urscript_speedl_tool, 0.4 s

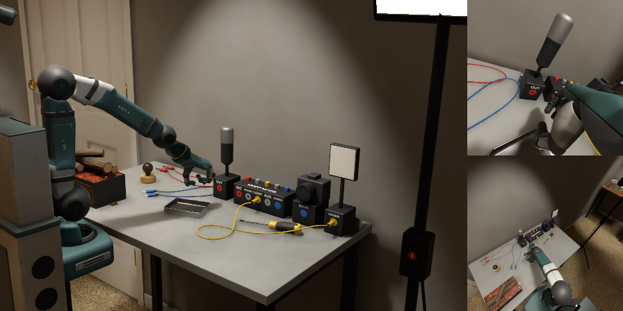R -111 593 1643, -2 97 22, 96 -4 28, 11, tips 17 29 106, 17 65 108, 7 43 74. Camera 669, 0 28 96, 100 -1 0

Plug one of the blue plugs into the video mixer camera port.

speedl(in_tool([0.070, -0.076, 0.020, 0.05, -0.29, -0.66]), a=5)
rq_move(225)
set_thumb([0.000, 0.000, 0.000])
set_index([0.000, 0.000, 0.000])
set_middle([0.000, 0.000, 0.000])
